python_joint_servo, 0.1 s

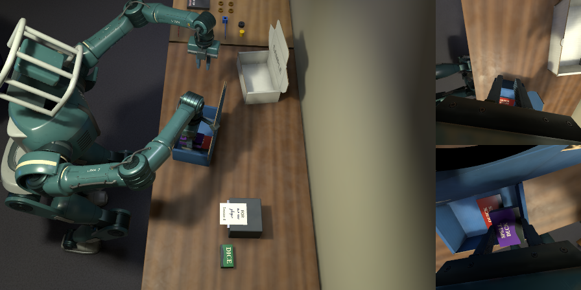R joints 112 8 -104 75 -66 87 -103, 489 4 107, 0 -1 -100, -23 -97 1, 53. L joints 112 42 -92 74 -77 107 -68, 525 278 191, 1 0 -100, 98 -21 1, 25. Torso joints 189. Base. Camera 499 -802 1374, 6 52 -85, 100 -1 6
right.servo_j([1.956, 0.146, -1.807, 1.312, -1.159, 1.513, -1.805])
right.gripper.move(0.053)
left.servo_j([1.960, 0.732, -1.599, 1.294, -1.352, 1.864, -1.191])
left.gripper.move(0.025)
torso.move(0.189)
base.move(0.000, 0.000, 0.000)

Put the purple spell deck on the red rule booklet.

right.servo_j([1.919, -0.008, -1.801, 1.101, -1.166, 1.530, -1.860])
right.gripper.move(0.049)
left.servo_j([1.959, 0.733, -1.599, 1.296, -1.352, 1.863, -1.189])
